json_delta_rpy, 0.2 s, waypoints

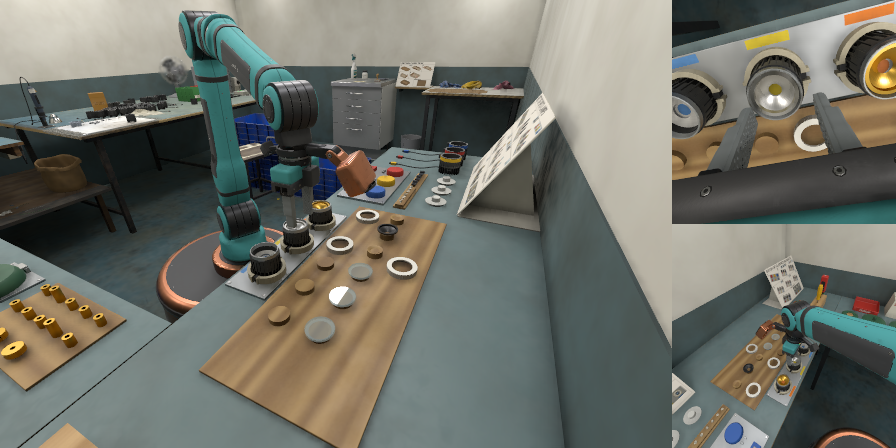R 419 -405 77, 0 0 -100, 32 95 0, 55. Camera 585 -986 391, -13 86 -49, 99 14 -2

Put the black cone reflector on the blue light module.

{"arm": {"position": {"x": 60.4, "y": 16.6, "z": 9.6}, "rotation": {"roll": 0.0, "pitch": -0.1, "yaw": 0.0}, "grip": 0.58}}
